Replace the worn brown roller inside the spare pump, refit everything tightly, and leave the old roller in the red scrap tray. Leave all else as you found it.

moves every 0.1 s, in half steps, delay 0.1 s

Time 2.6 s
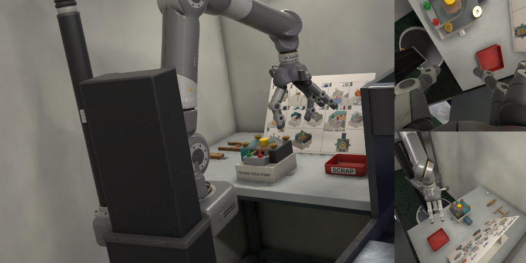C514 R557598641500600500596500526071t500444676i530624657m500538678r470624657e488496578

R472500524500584500500t500510500m500495500
R474500523500584500500t500511500m500495500
R474500523500584500500t500512500m500497500
R474500525500584500500t500512500
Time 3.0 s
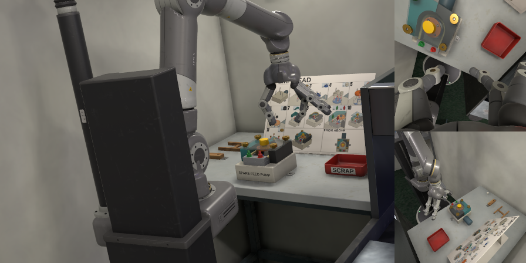C514 R551598646500600500592500462052t500455676i530624657m500531678r470624657e487496579

R474500525500586500500t500513499m500498500
R474504523500586500500t500504499m500494499
R474510523500584500500t500513496i500497502m500478493r500497502
R475514521500584500500t500502500i500500499m500499500r500500499
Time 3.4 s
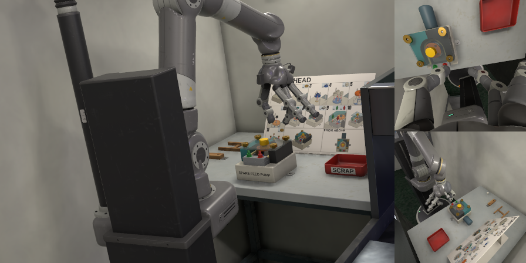C514 R545599651500600500549500413034t500465675i530624658m500523677r470624658e485496580

R479518520500586500500t500512497i500498501m500488496r500498501
R481522518502586499500t500500501i500503498m500512503r500503498
R487528513502586499500t500500501m500509502
R490532506500586500500
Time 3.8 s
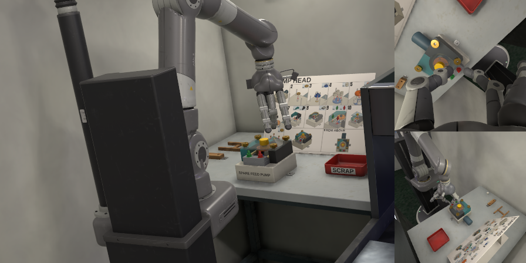C514 R541604655500600500484500401029t500471675i530625657m500523677r470625657e485497583

R497528503500570500500
R497514503500534500500
R498502500500508500500
hold
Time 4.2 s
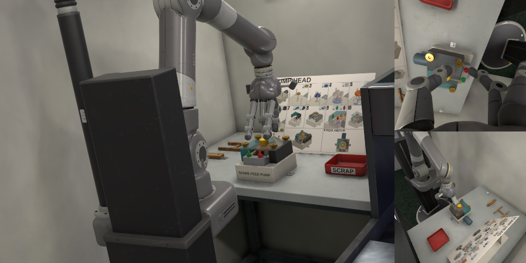C514 R540608655500600500453500412035t500470676i530625657m500528678r470625657e485497585

hold
hold
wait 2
R501518504500496500500
R502536509500494500500
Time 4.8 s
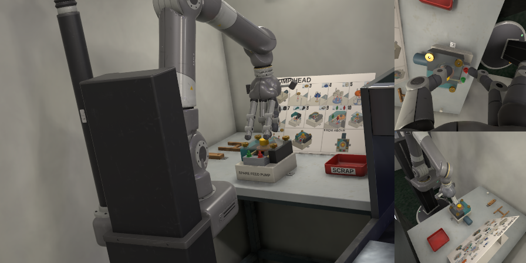C514 R540609656500600500455500411035t500470676i530625657m500528678r470625657e486498585

R502544509500496500500
R501542504500496500500
R500532500
R500522498
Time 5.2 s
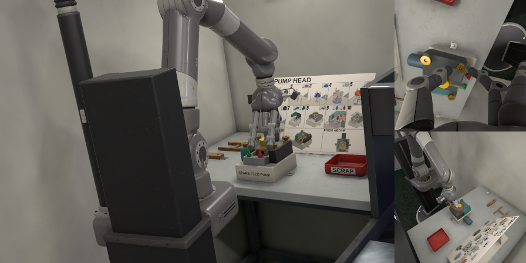C514 R541618657500600500457500410035t500470676i530625657m500528678r470625657e488499590

R500512500
hold
hold
Rt500499501
hold
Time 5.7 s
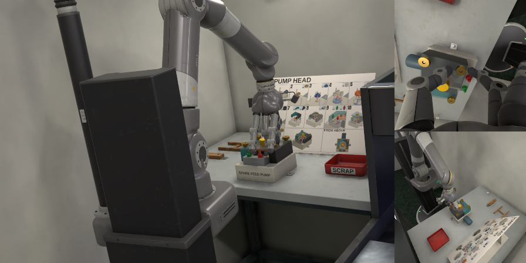C514 R541619657500600501457501410035t500470675i530625657m500528678r470625657e488499590

Rt500498501
hold
Rt500498501
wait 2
R499500498t500501500m500497499
R497498497t500505499i500497502m500491498r500497502
Rt500511497i500493506m500484495r500493506
Rt500512497i500493506m500483495r500493506
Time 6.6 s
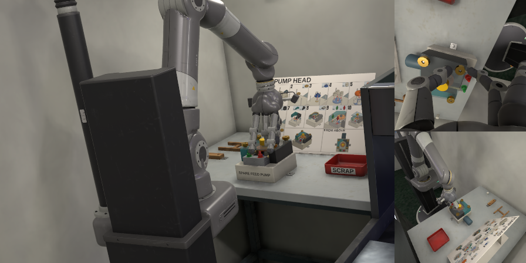C514 R540619656500600500457500410029t500472675i530623658m500524677r470623658e488499590

Rt500497501i500503498m500506502r500503498
Rm500510503
Rt500505502m500496501
Rt500510499i500504496m500495500r500504496
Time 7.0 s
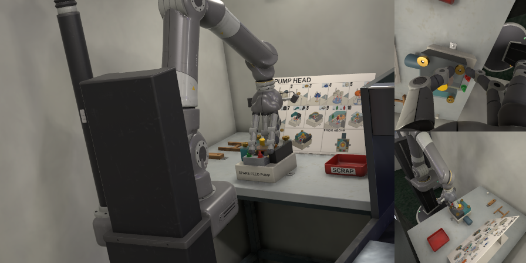C514 R540619656500600500457500410029t500473675i530623658m500525678r470623658e488499590

Rt500511498m500492498
Rt500513496m500492497
Rt500513495
hold
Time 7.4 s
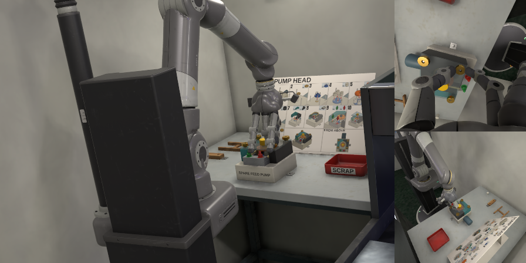C514 R540619657500600500457500409019t500479676i530626655m500521677r470626655e488499590

hold
Rm500491497
hold
Rt500511496
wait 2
R499500498500458500500
R499500498500416500500
